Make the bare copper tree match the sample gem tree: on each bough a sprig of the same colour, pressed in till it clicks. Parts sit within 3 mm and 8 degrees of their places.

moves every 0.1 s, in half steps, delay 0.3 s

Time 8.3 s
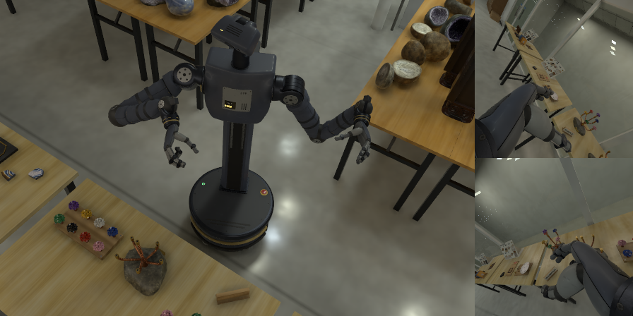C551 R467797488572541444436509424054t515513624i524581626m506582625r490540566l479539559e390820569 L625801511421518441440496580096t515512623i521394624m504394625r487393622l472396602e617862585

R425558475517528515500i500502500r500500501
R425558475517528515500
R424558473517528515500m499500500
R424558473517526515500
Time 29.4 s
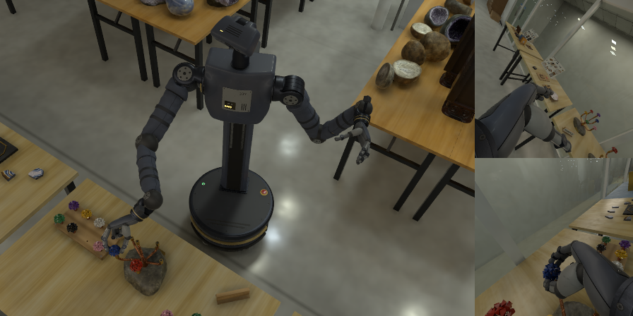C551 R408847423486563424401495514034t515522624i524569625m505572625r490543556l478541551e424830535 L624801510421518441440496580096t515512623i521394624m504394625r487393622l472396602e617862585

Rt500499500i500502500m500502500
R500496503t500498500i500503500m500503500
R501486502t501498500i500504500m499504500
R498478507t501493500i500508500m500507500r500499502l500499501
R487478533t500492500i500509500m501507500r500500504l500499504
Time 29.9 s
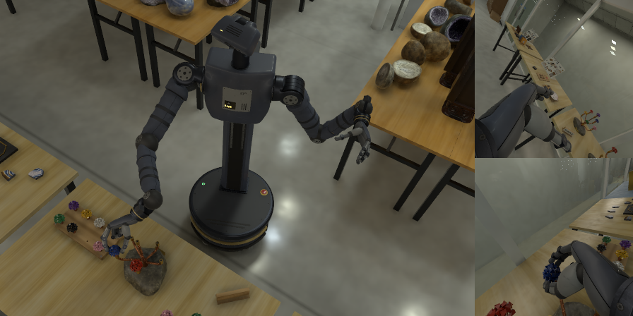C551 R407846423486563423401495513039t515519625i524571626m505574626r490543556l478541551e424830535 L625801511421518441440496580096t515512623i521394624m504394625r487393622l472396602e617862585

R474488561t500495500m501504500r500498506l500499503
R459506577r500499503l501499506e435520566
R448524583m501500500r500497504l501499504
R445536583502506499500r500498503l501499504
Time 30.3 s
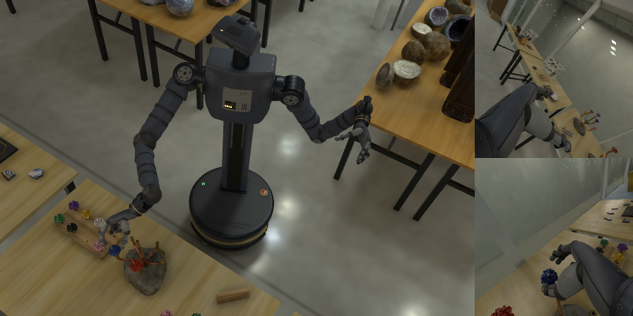C551 R405842430486563423401495513054t515512625i524580626m505581626r490542560l478540554e418832540 L625801511421518441440496580096t515512623i521394624m504394625r487393622l472396602e617862585

R447540579500512497500r500499503l500500502
R446542575499520498500r500500502
R445546573499528498500l500500501e478514547
R447548572500532497500r500500501e485512539
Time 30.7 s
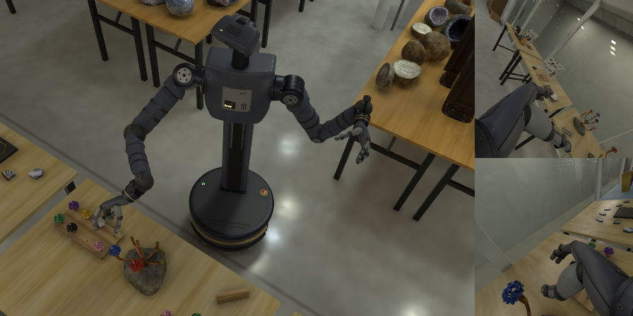C551 R395847445485563424401496516055t515512625i524581626m506581626r490540564l479539558e409835552 L624801511421518441440496580096t515512623i521394624m504394625r487393622l472396602e617862585

R447550569500534497500e491514535
R446552567499534498500e496516531
R446554564499534498500e498514530
R448556560499530498500
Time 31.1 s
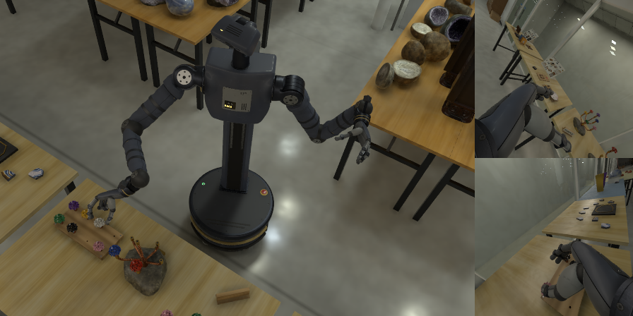C551 R382858463469563429408498539055t515512625i524581626m506581626r490540566l479539560e403839564 L625801511421518441440496580096t515512623i521394624m504394625r487393622l472396602e617862585

R449556555500526497500
R459548542500516497500
R472534526500508500500
R487516513
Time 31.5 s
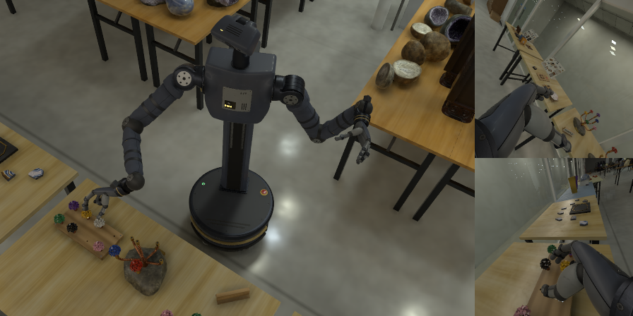C551 R371868475456563436417499556055t515512625i524581626m506581626r490540566l479539560e403841569 L625801511421518441440496580096t515512623i521394624m504394625r487393622l472396602e617862585

R496506505500502500500
R500500500
hold
R498500501
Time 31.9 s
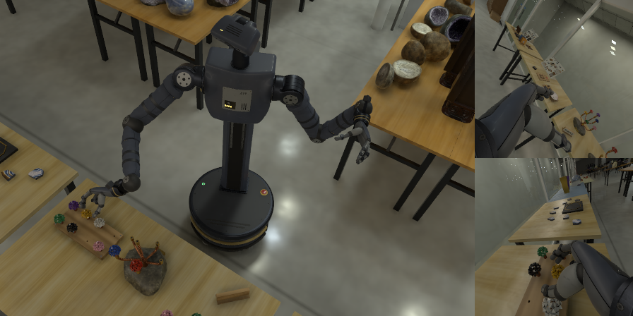C551 R366874480452563438421500561055t515512625i524581626m506581626r490540566l479539560e402843573 L625801511421518441440496580096t515512623i521394624m504394625r487393622l472396602e617862585

R486508508
R475518517
R473534518
R479544516t500504500i500496500m500497500
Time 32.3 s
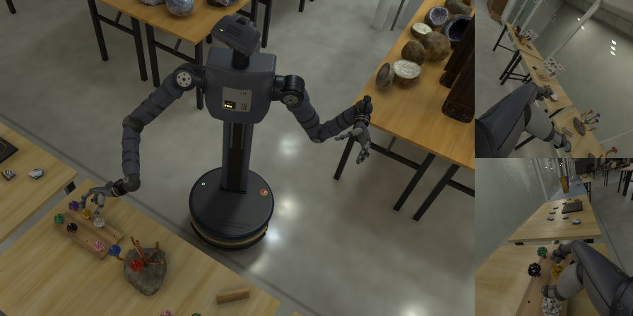C551 R366875480452563438421500561055t515512625i524581626m506581626r490540566l479539560e402843573 L625801511421518441440496580096t515512623i521394624m504394625r487393622l472396602e617862585

R487544510i499498500e501504504
R495536504i500497500
R499518498t500504499i500497499m500497499
Rt500509499i500494500m500495499r500501498l500500498
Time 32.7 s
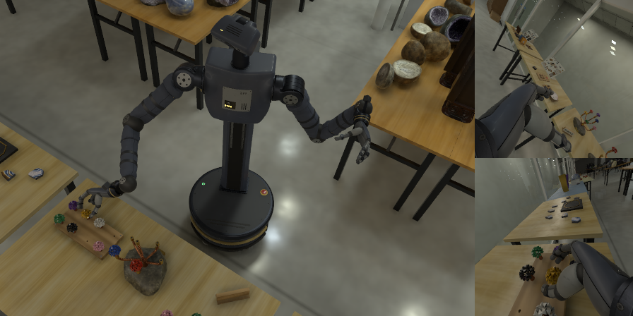C551 R361882484452563438421500561052t515513625i524580626m506580626r490540566l479539560e402844576 L625801511421518441440496580096t515512623i521394624m504394625r487393622l472396602e617862585

Rt499500500i499500500m500500499r500500501l501500500
Rt499502500i500497500m500497500r500500501
Rt499498500i500495500m500500501l500500501
Ri500495500m500501501
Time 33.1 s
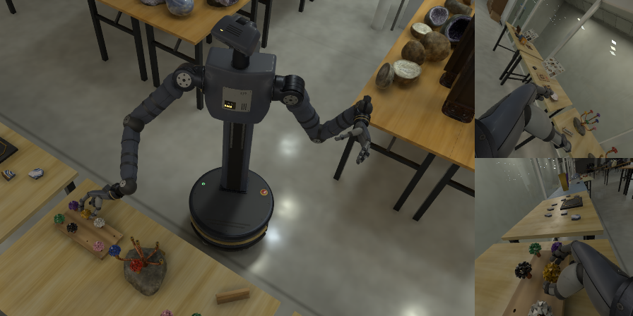C551 R360886484452563438421500561040t516520624i524575625m506576625r490540565l479539559e402845576 L625801511421518441440496580096t515512623i521394624m504394625r487393622l472396602e617862585

Rt500499500i500495500
Rt500501500i500499500m500499500
Rt501507499i500497499m500495499r500500499l500500499
Rt501513498i499495499m500493498r500500497l501500497
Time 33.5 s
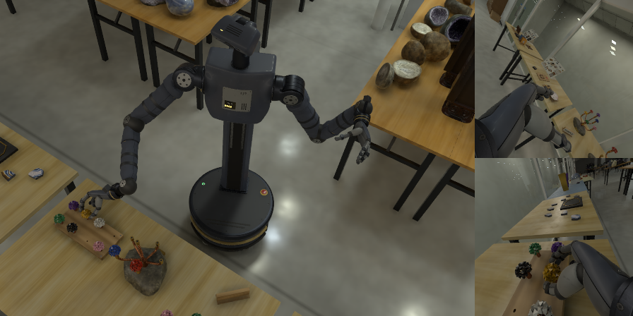C551 R360886484452563438421500561041t515518624i524571626m506577626r490540566l479539560e402844576 L625801511421518441440496580096t515512623i521394624m504394625r487393622l472396602e617862585

Rm500494498
Rt501508499m500496499r500500497
Rt501509499i499494499m500495499r500500497l501500497
hold
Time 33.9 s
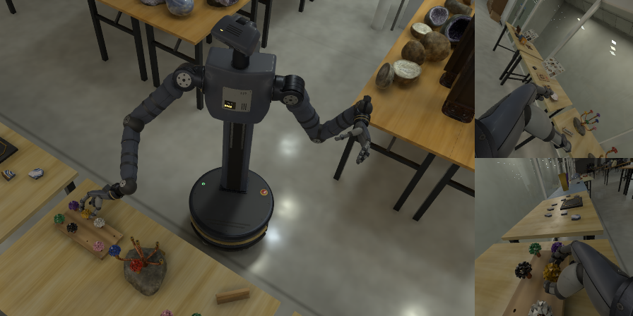C551 R360886484452563438421500561036t515521624i524571625m506573625r491540564l479539557e402844576 L625801511421518441440496580096t515512623i521394624m504394625r487393622l472396602e617862585

Rr500500497
Rm500496499r499500497l500500498
R501498502
R501484502
R503464500t500509498r500501498l500501498
R514440495
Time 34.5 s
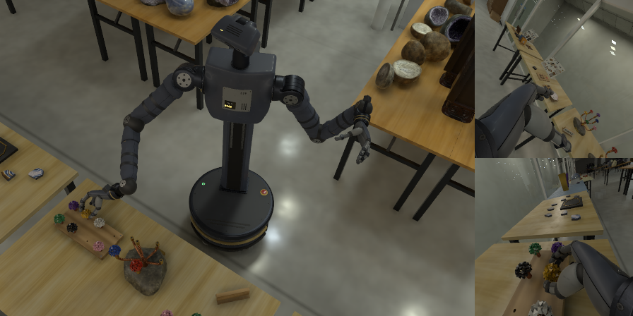C551 R361886484452563438421500561036t515520624i523570625m506573625r490540559l479539554e402844576 L625801511421518441440496580096t515512623i521394624m504394625r487393622l472396602e617862585

R531424488
R555422480
R572428472t501512499i500494499m500495499r500502499l500501499e510494464
R584440465500494500500t501513498i500493499m500494499e514496459
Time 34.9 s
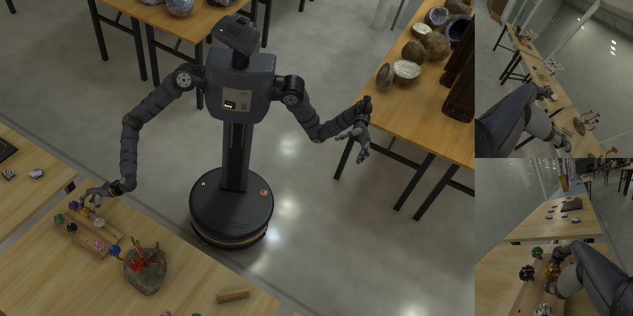C551 R363877483452563438421500561036t514520624i523570625m506573625r490540557l479540552e401842576 L625801511421518441440496580096t515512623i521394624m504394625r487393622l472396602e617862585

R587448463500488500500t501514498
R592456462500482500500t501511498r499501499l500501500
R592460459501476502500t501509498i499494498m499495498
R592466456501472502500i499495499e520498467
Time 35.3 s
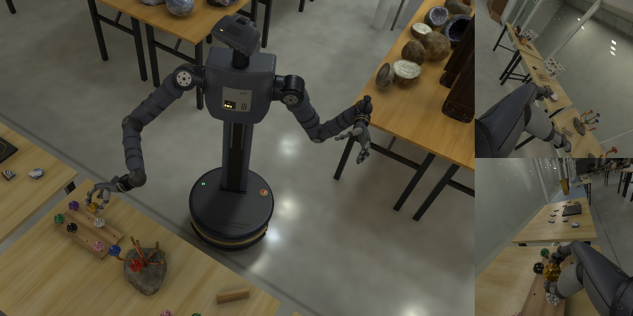C551 R379862477454563437419500559036t514521624i524570626m507573625r490542556l478541551e404842568 L625801511421518441440496580096t515512623i521394624m504394625r487393622l472396602e617862585

R592470456498472501500m500496499e520498467
R591472454498470501500e521498466
R590476453501468502500e524500466
R590478450500468500500e527498464
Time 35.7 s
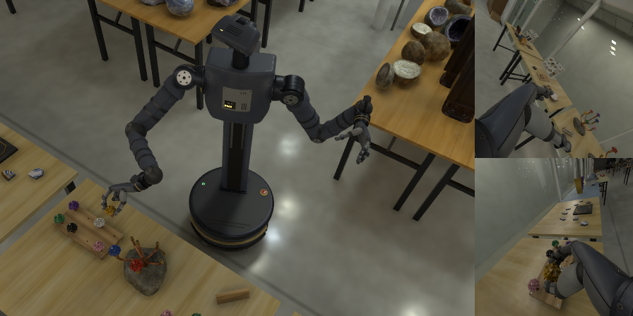C551 R396855469464563431411499546036t514520624i524569625m506573625r490543556l478542551e407842562 L625801511421518441440496580096t515512623i521394624m504394625r487393622l472396602e617862585

R592480449500470500500e531496461
R590480446498470501500e534494459
R589482441498470501500e535492457
R583484438500474500500e540490454
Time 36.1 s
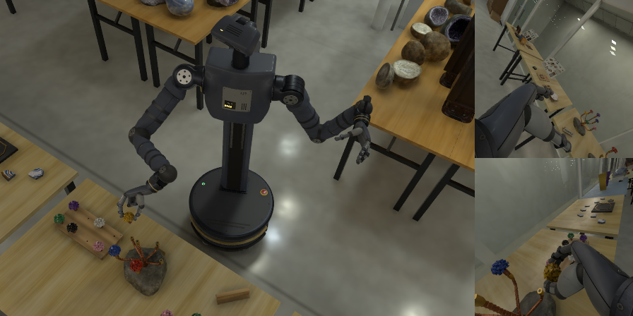C551 R419849457482563424403498522036t514521624i524570626m507573625r489543556l478542551e414842552 L625801511421518441440496580096t515512623i521394624m504394625r487393622l472396602e617862585

R576484438500478500500t502511498i499493498m500494498e543486454
R558488447501484502500t502513498
R537492459500490500500
R517496479500494500500
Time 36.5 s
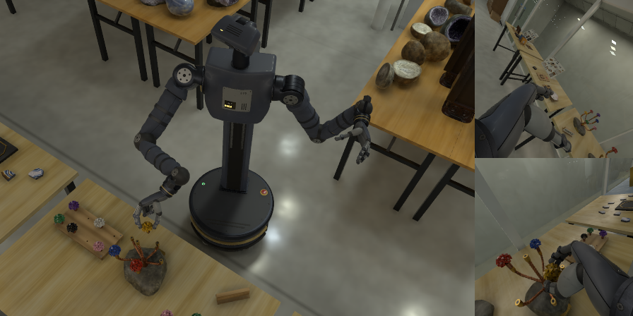C551 R436846446495563422400498505036t514521624i524570626m507573625r489543556l478542551e421840545 L625801511421518441440496580096t515512623i521394624m504394625r487393622l472396602e617862585

R505498494t501509499i499495499m500496499
hold
hold
R502500480
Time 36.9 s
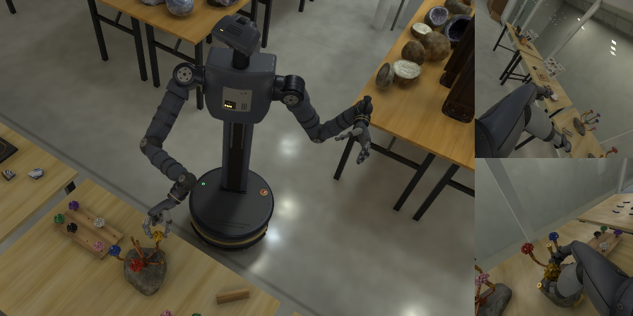C551 R445844437501563422400497496036t515521624i524570625m507573625r489543556l478542551e427838539 L625801511421518441440496580096t515512623i521394624m504394625r487393622l472396602e617862585

R507502459
R511504443
R512508440t501511498
R509514453t501513498i499494499m499495499
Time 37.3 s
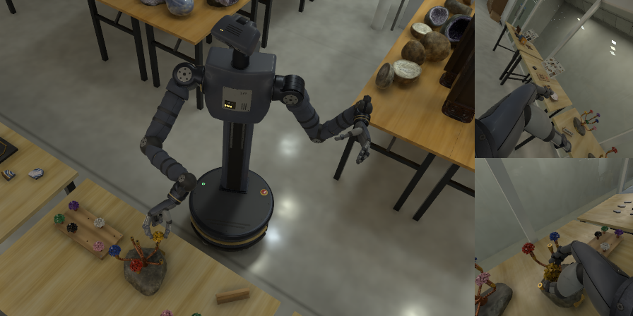C551 R445844435501563422400497496036t515520624i524570625m507573625r489543556l478542551e428838538 L625801511421518441440496580096t515512623i521394624m504394625r487393622l472396602e617862585

R504522472t501514497i499493498
R500524487m500494498e506498495
R500520497t501512498
R498516501t501510498i499493499m500494499
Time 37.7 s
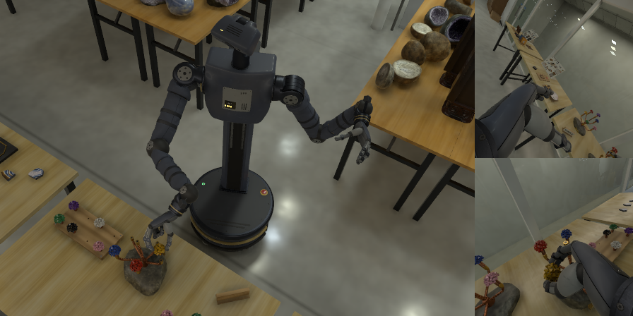C551 R448847423501563423400497496036t515521624i524570625m506573625r489543556l478542551e437834531 L625801511421518441440496580096t515512623i521394624m504394625r487393622l472396602e617862585

R501514502m500495499
R500510500
Rt500511498
hold
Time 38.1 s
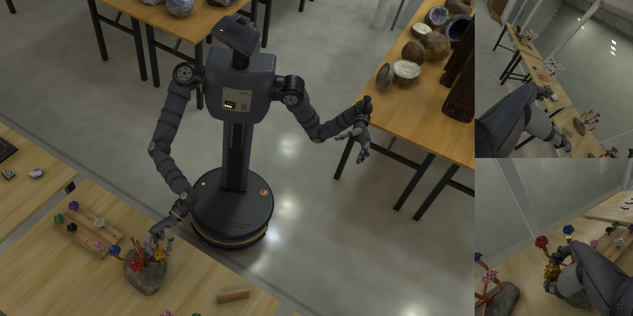C551 R448851422501563422400497496036t515521624i524570625m506573625r489543556l478542551e437835531 L625801511421518441440496580096t515512623i521394624m504394625r487393622l472396602e617862585

hold
R500508503t501517497i499491498m500492498r500500501
R500518503t502523494i499488497m500489497
R500522500t502524494
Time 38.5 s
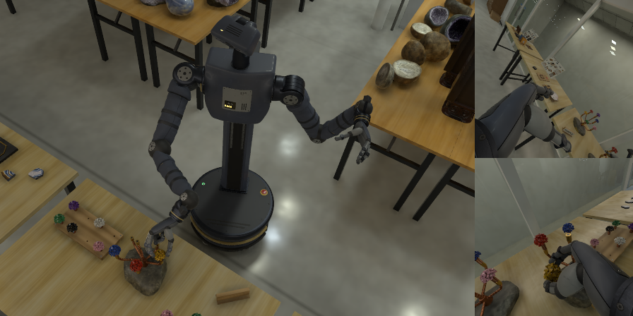C551 R448852422501563422400497496036t514520624i524570625m506573625r489543556l478542551e437835531 L625801511421518441440496580096t515512623i521394624m504394625r487393622l472396602e617862585

R500526500t502525493i498486496m499488496r500501499
R498532501t501528492i497484496m499486496
R498536501t501530490i497482495m499484495
R499536498t500532490
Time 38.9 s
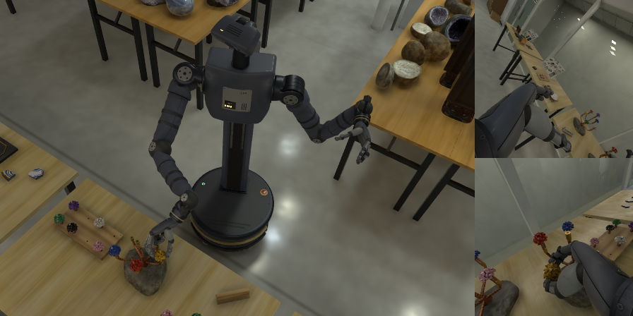C551 R448853422501562422400497496035t516522624i525570625m507573625r490543557l478542551e438836532 L625801511421518441440496580096t515512623i521394624m504394625r487393622l472396602e617862585

Rt501532489i497482495
hold
hold
R499518498t500531490i496483495
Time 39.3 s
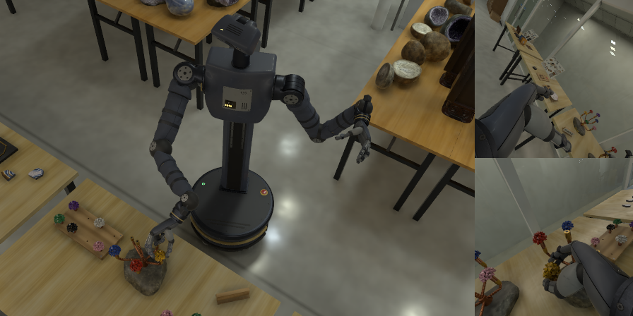C551 R448854422501561421400496496034t518522624i526570625m507572625r490543556l478542551e438837532 L625801512421518441440496580096t515512623i521394624m504394625r487393622l472396602e617862585

R499504498t500530491m499485495
R499494498
R500488500
R498488501t502529491i497485496
Rt503526492i498487497m500487496
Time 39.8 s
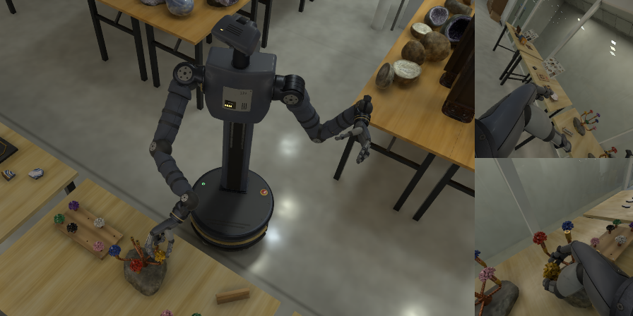C551 R448854422501562422400496496034t517522624i525570625m506573625r490543556l478542551e438836532 L625801511421518441440496580096t515512623i521394624m504394625r487393622l472396602e617862585

Rt504529491i498486496m500486495
hold
Rt503523494i499489498m500489497
R500494503t501508498i500496499m500496499
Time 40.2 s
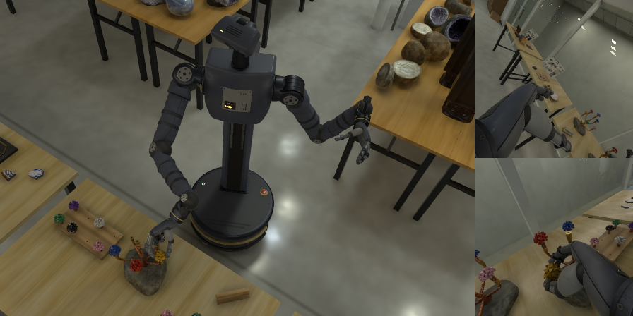C551 R448853422501563423400497496035t515521624i524569626m506572625r490543556l478542551e438836532 L625801510421518441440496580096t515512623i521394624m504394625r487393622l472396602e617862585

R500498503t500499500i500501500m500501500
R500498503t500498500i500503500m500502500
R500496503t501498500i500504500m500504500
R500486503t501497500i500505500m500504500e492490496
R499474508t501492500i500510500m500508500r500498503l501498503
R497462535t500493500i499508500m500505500r500496505l500499503
R492460565t500496500r500499505l501498505
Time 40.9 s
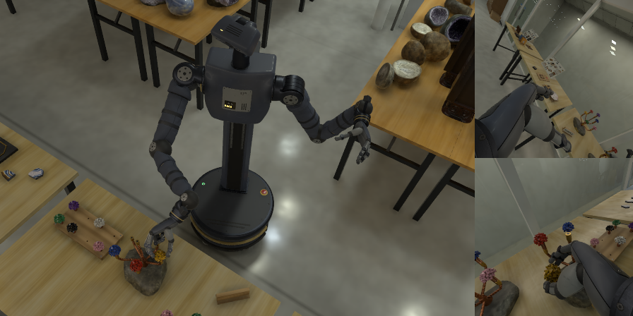C551 R448852422501563422400497496041t515518624i524572625m506576626r490543556l478542551e437835531 L625801511421518441440496580096t515512623i521394624m504394625r487393622l472396602e617862585

R469470580r500499503l500499503
R443486583r500500502l500500502e423516557
R423502577r500500502l500500502e418512567
R414510569r500500502e421508574
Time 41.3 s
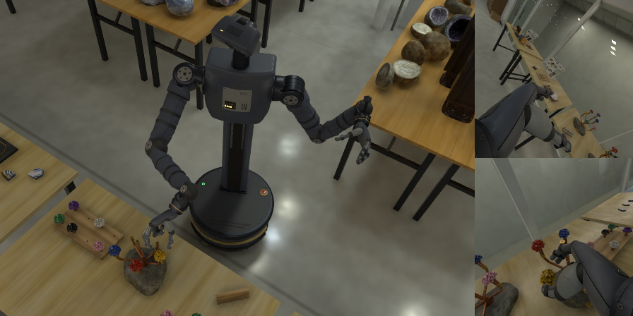C551 R446844431501563422400497496054t515512624i524581625m506581626r490541561l478540555e429837537 L625801511421518441440496580096t515512623i521394624m504394625r487393622l472396602e617862585

R412516563r500500502e426504578
R413520560r500500502l500500502e432498578
R411522559500504500500r500500502e439496575
R412524556499510498500r500500502e448492570
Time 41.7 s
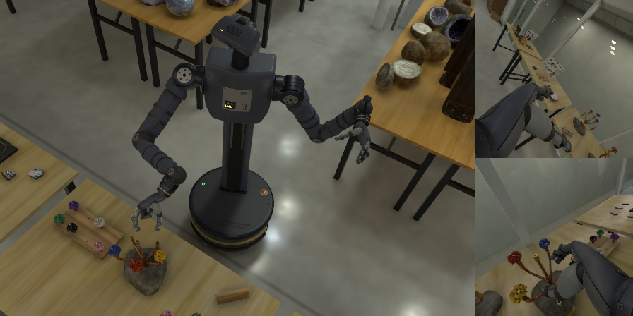C551 R430844447501563422400497496054t515512624i524581625m506581626r490541563l478540557e412839552 L625801511421518441440496580096t515512623i521394624m504394625r487393622l472396602e617862585

R412528553500522497500l501499501e465494555
R412528550500532497500e478498540
R414530549500536497500e486500531
R414532546500534497500e488500530
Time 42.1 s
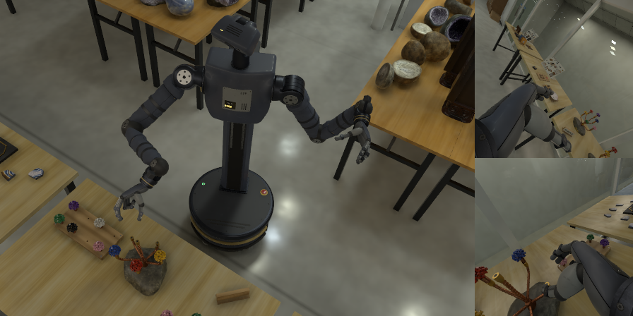C551 R411849459498562422400498501054t515512624i524581625m506581626r490540566l478540559e401838567 L625801511421518441440496580096t515512623i521394624m504394625r487393622l472396602e617862585

R413534547502526499500e482494539
R411536549500516500500e474486551
R410536550500508500500e467476559
R410538550e467470561
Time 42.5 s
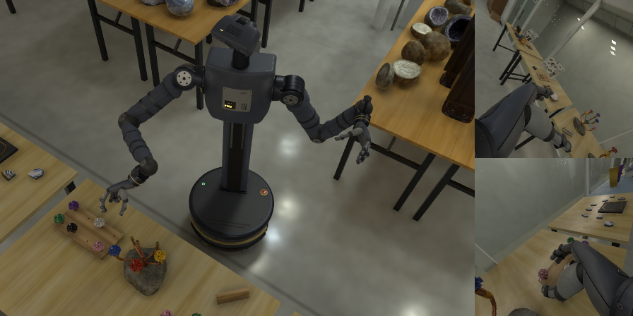C551 R392856470481563425403500525054t515512624i524581625m506581626r490540566l479539560e397837575 L625801511421518441440496580096t515512623i521394624m504394625r487393622l472396602e617862585

R411536549e470466559
R414540549e475464555
R417540549e478464547
R423540547e482468539
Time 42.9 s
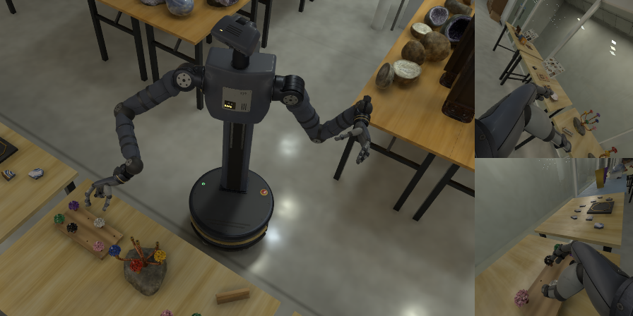C551 R375863479477563426405500530054t515512624i524581625m506581626r490540566l479539560e392833584 L625801511421518441440496580096t515512623i521394624m504394625r487393622l472396602e617862585

R438534538
R458524527
R479512516
hold
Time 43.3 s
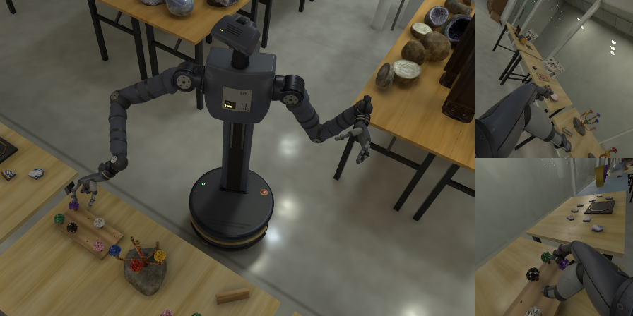C551 R357871489477563426405500530054t515512624i524581625m506581626r490540566l479539560e387826595 L625801511421518441440496580096t515512623i521394624m504394625r487393622l472396602e617862585

R500500500
hold
R497502500
R484508502
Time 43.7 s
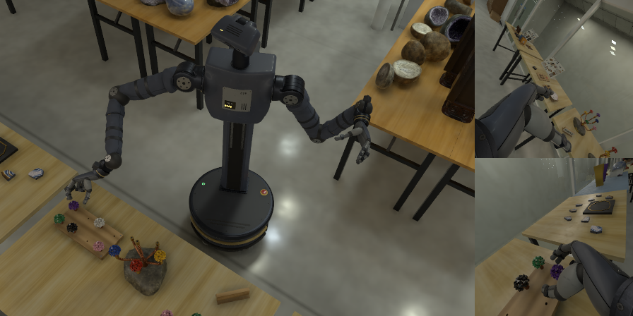C551 R351874493477563426405500530054t515512624i524581625m506581626r490540566l479539560e386824598 L625801511421518441440496580096t515512623i521394624m504394625r487393622l472396602e617862585

R471518505
R469534506
R474546505t500504500i500497500m500497500
R487544503i500498500
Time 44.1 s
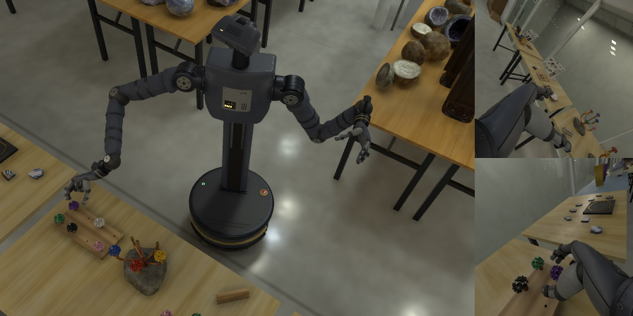C551 R348876494477563426405500530054t515512624i524581625m506581626r490540566l479539560e387824598 L625801511421518441440496580096t515512623i521394624m504394625r487393622l472396602e617862585

R496534501t500503500i500497500e516534498
R501520502t500505500i500498500m500497500
R501508502t499500500i500499500m500499500
hold
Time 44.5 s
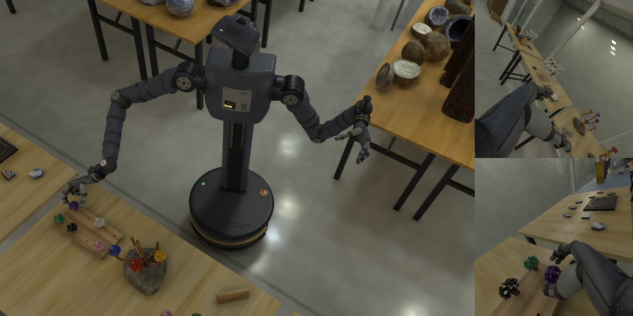C551 R344885494477563426405500530049t515515624i523579625m506579626r490540566l479539560e389830597 L625801511421518441440496580096t515512623i521394624m504394625r487393622l472396602e617862585

Rt500503500i500496500m500496500
Rt500505500i500495500m500495500
Ri500495500m500494500
Rt500505500i500495500m500494500
Rt500499500i500495500m500500499
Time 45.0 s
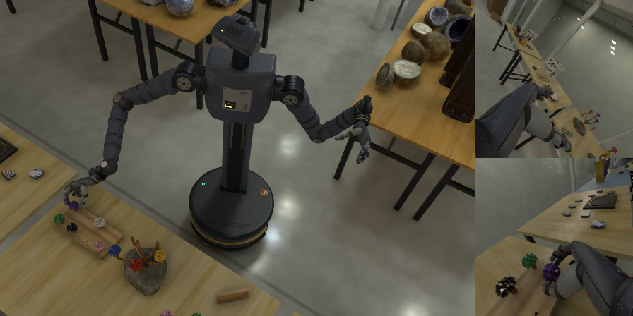C551 R345886494477563426405500530044t515517625i523576625m506576626r490540566l479539560e390831597 L625801511421518441440496580096t515512623i521394624m504394625r487393622l472396602e617862585

Rt500501500i500499500m500498499
Rt501508498i500498499m500496498r500500499l500500499
Rt501514498i500496499m500494499r500500497l500500497
Rt501512498l501500497
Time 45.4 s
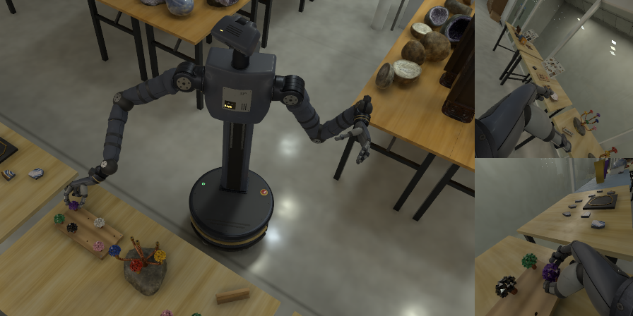C551 R345886494477563426405500530039t515518625i524572626m506573626r490540566l479539560e390831597 L625801511421518441440496580096t515512623i521394624m504394625r487393622l472396602e617862585

Ri499495499m500494499r500500497l501501497
Rm500493498r500500497l501501497
hold
Rt501511498r500500497l500500498
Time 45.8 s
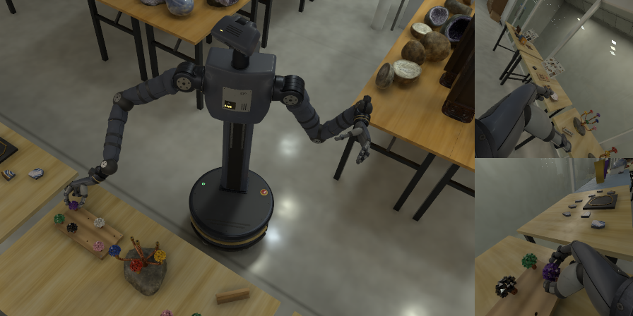C551 R345886494477563426405500530037t515521624i524572625m506573626r490540563l479539556e390831597 L625801511421518441440496580096t515512623i521394624m504394625r487393622l472396602e617862585

R500496500r500501497l500500498
R500484500l500500498
R503468498t500511498r500501497l500501498
R517452487
R533442474
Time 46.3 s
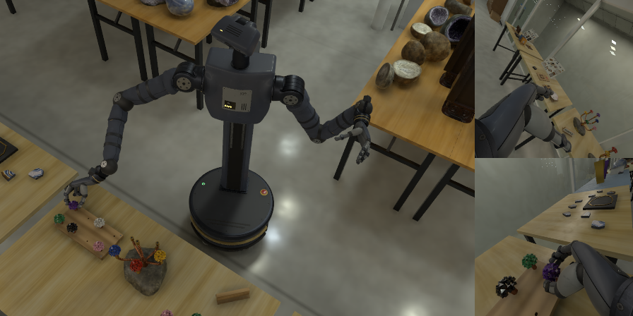C551 R345886494477563426405500530037t515521624i524572625m506572625r490541559l479540553e390831597 L625801511421518441440496580096t515512623i521394624m504394625r487393622l472396602e617862585

R551438461t500512498r500501499l500501499
R560438451
R565440447500494500500i500494499m500493498e506506465
R565440447500488500500t501513497r499501499
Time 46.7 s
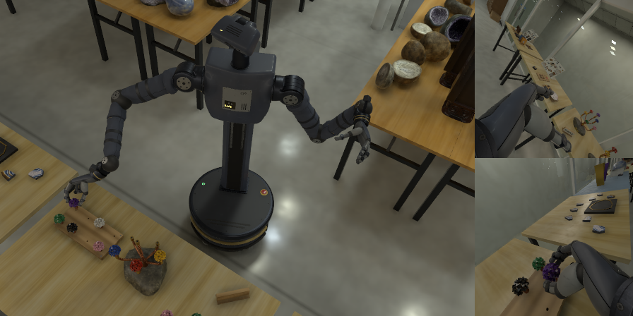C551 R349875491476563426405500530037t515521624i524572625m506572625r490541557l478541552e388828597 L625801511421518441440496580096t515512623i521394624m504394625r487393622l472396602e617862585

R565440447500482500500
R565440447498478501500i499494499
R565440447500478503500t501514497m500492498
R565442447501478502500
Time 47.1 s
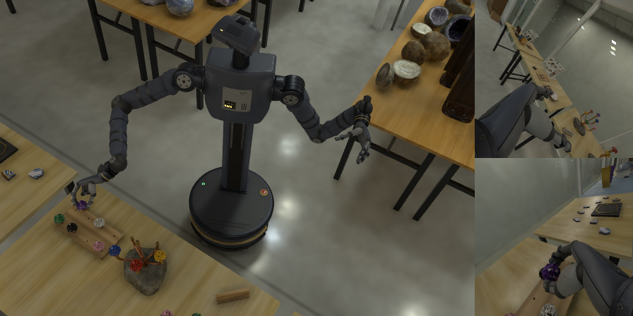C551 R363862479481563425403500525036t515521624i524571625m506572625r490542556l478542551e389830590 L625801511421518441440496580096t515512623i521394624m504394625r487393622l472396602e617862585

R567442446500478500500e507496459
R565442447498478501500e508494455
R566444448498482501500e515498448
R568444447500486500500
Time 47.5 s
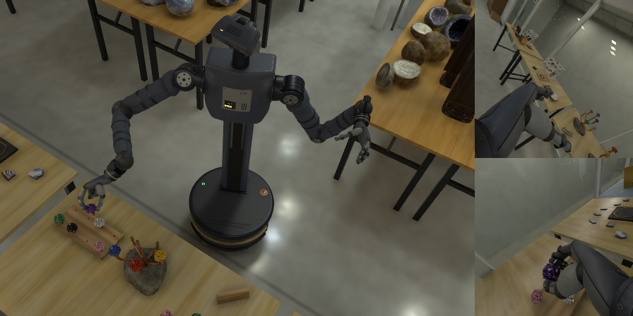C551 R380848466494563423400499507036t515521624i524572625m506572625r490543556l478542551e392830579 L625801511421518441440496580096t515512623i521394624m504394625r487393622l472396602e617862585

R570444443500490500500
R570446443
R571448445
R571448445e546488419
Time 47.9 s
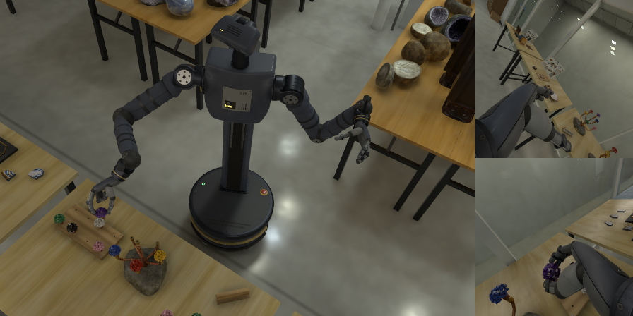C551 R394836454502563422400498496036t515521624i524572625m506572625r490543556l478542551e396831566 L625801511421518441440496580096t515512623i521394624m504394625r487393622l472396602e617862585

R572452446e547480420
R569458449
R557470459
R539480469
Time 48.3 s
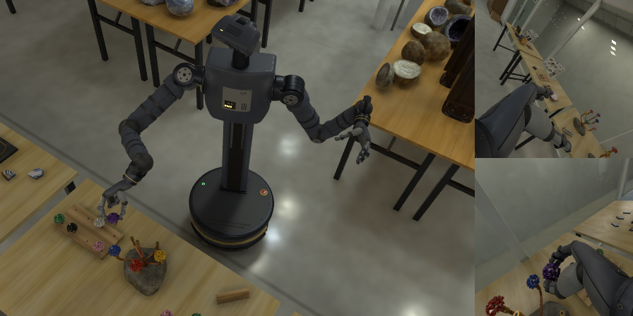C551 R410825442502563422400498496036t515521624i524572625m506572625r490543556l478542551e406829549 L625801511421518441440496580096t515512623i521394624m504394625r487393622l472396602e617862585

R519490485
hold
hold
hold
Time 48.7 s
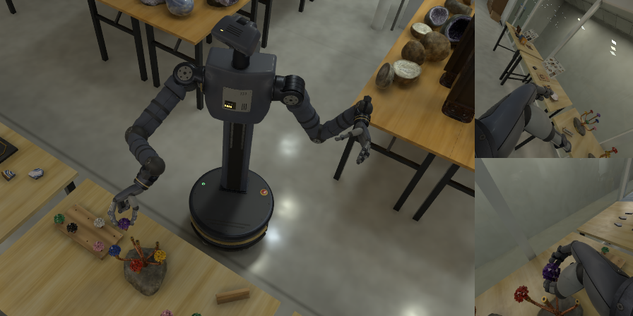C551 R419820435502563422400498496036t515521624i524572625m506572625r490543556l478542551e413826540 L625801511421518441440496580096t515512623i521394624m504394625r487393622l472396602e617862585

R514502489
R530504480
R542506472
R541510471
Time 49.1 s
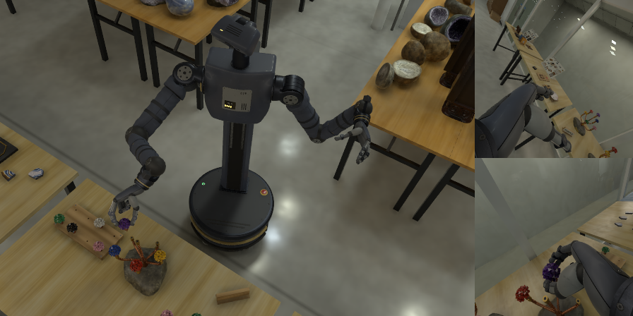C551 R419820436502563422400498496036t515521624i524572625m506572625r490543556l478542551e413826540 L625801511421518441440496580096t515512623i521394624m504394625r487393622l472396602e617862585

R530520480
R514526492
R502524499e500504503
R498516501
